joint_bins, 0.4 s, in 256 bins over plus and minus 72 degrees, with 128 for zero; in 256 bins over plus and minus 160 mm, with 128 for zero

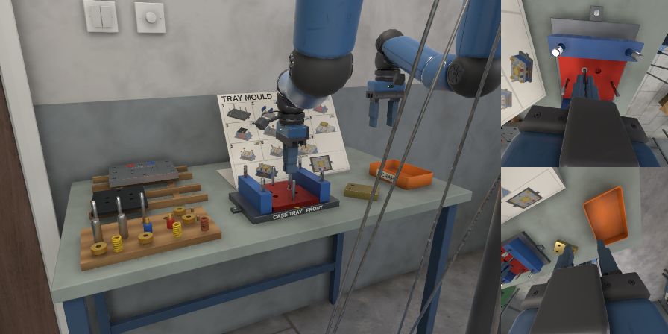R joints 28 -6 114 0 -109 0, 355 -361 186, -1 0 -100, -47 -88 0, 47. L joints -37 14 73 0 -87 -75, 429 -51 90, 0 0 -100, -93 38 0, 7. Torso joints 845. Base. Camera -195 578 384, 75 -59 -31, -62 -78 -1

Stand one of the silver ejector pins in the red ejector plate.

128 128 128 128 128 128 126 128 128 129 128 128 127 53 128 128 128 128
